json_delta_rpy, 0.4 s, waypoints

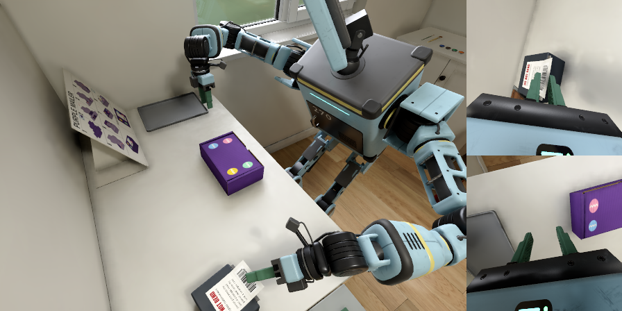R 486 -336 969, 2 17 -99, 10 98 17, 47. L 734 263 914, 71 -47 -53, -61 -2 -79, 15. Base. Camera 872 386 1512, -40 -56 -72, -81 59 -1

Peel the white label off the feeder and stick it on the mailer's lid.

{"right": {"position": {"x": 1.0, "y": -0.1, "z": -0.6}, "rotation": {"roll": 0.0, "pitch": 0.1, "yaw": 0.0}}, "left": {"position": {"x": 1.5, "y": -0.9, "z": -1.4}, "rotation": {"roll": 0.0, "pitch": 0.1, "yaw": -0.1}, "grip": 0.00}, "base": {"forward": 0.2, "left": 0.0, "turn_left": 0.0}}
